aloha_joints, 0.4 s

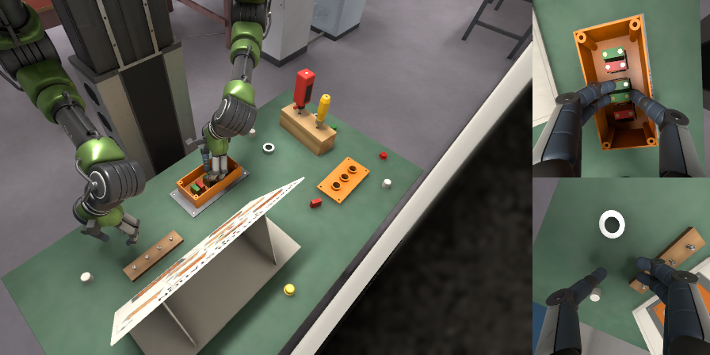R joints 5 -38 117 -31 -105 -51, 159 -282 912, 0 0 -100, 70 72 0, 40, tips 0 -29 145, 12 28 146, -12 28 146. L joints -50 -25 107 31 -103 30, 155 9 901, 3 -30 -95, -96 26 -11, 22, tips 0 20 145, 12 -16 146, -12 -21 147. Torso joints 816. Base. Camera 619 -310 1604, -38 47 -79, 73 68 6
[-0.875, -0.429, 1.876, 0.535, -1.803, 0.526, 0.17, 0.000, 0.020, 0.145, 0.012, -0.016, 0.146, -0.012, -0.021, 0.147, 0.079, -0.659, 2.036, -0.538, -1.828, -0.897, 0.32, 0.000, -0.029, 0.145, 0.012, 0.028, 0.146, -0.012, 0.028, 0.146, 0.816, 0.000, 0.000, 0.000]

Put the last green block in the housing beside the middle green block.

[-0.871, -0.426, 1.869, 0.537, -1.805, 0.523, 0.19, 0.000, 0.022, 0.146, 0.012, -0.018, 0.146, -0.012, -0.023, 0.147, 0.079, -0.659, 2.037, -0.538, -1.829, -0.898, 0.32, 0.000, -0.029, 0.145, 0.012, 0.028, 0.146, -0.012, 0.028, 0.146, 0.816, 0.000, 0.000, 0.000]
